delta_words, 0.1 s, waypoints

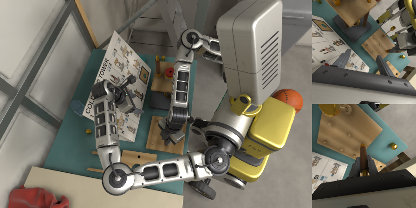R 7 859 253, -21 96 -16, 61 0 -79, 21. L -117 744 382, 42 88 20, 42 0 -91, 76. Base. Camera 971, -4 89 45, 100 5 0

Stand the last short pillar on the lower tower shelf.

R right 2 up 56 away 15 tipaway 0 close 21 L right 0 B499500500
